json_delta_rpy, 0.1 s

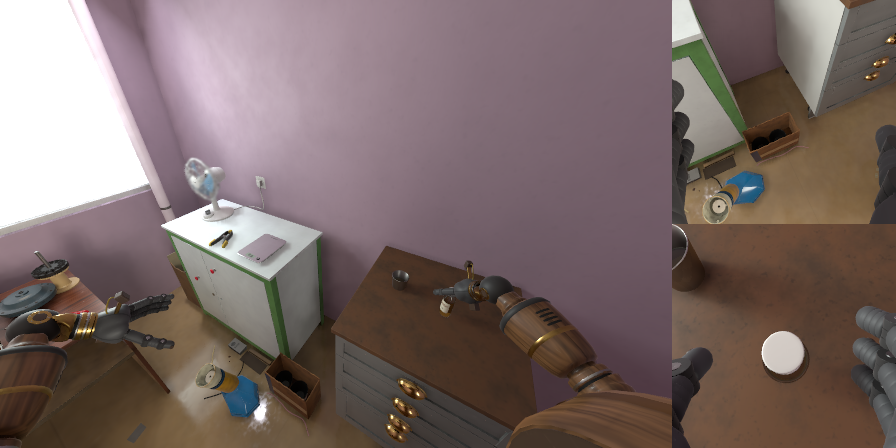R 597 -586 124, 63 -16 -76, -24 -97 0, 99, tips 0 -61 145, 23 56 146, 0 56 147, -23 57 146. L 661 337 196, 29 -76 -57, -95 -30 -8, 126, tips 0 76 145, 23 -74 147, 0 -74 147, -23 -74 147. Head -15 32. Camera 137 -23 777, 82 -22 -52, -26 -97 0

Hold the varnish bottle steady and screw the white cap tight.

{"right": {"position": {"x": 0.0, "y": 0.1, "z": -2.8}, "rotation": {"roll": -0.6, "pitch": -2.8, "yaw": 1.8}, "grip": 0.66, "thumb": {"thumb_x": 0.0, "thumb_y": 2.2, "thumb_z": -0.2}, "index": {"index_x": 0.0, "index_y": -4.5, "index_z": 0.2}, "middle": {"middle_x": 0.0, "middle_y": -4.1, "middle_z": -0.3}, "ring": {"ring_x": 0.0, "ring_y": -4.2, "ring_z": -0.2}}}
